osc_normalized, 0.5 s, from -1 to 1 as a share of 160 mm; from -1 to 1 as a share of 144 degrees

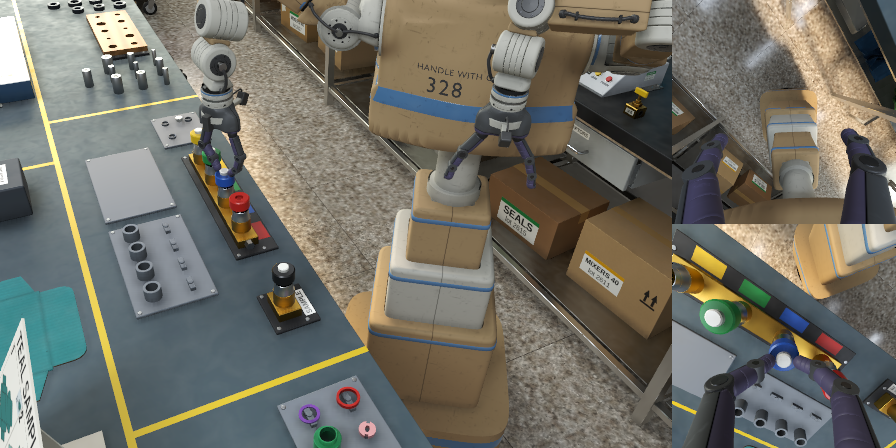R 233 -489 112, 0 0 -100, 40 92 1, 20, tips 0 -18 146, 0 19 147. L 282 31 193, 0 0 -100, 0 -100 0, 126, tips 0 75 146, 0 -74 147. Base. Camera 1257 -131 828, -77 -9 -63, -15 99 4

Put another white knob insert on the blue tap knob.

[-0.004, -0.006, 0.042, 0.000, 0.000, 0.000, 0.59, 0.000, -0.006, -0.002, 0.000, 0.012, 0.002, 0.000, 0.000, 0.000, 0.000, 0.000, 0.000, -1.00, 0.000, 0.000, 0.000, 0.000, 0.000, 0.000, 0.000, 0.000, 0.000]
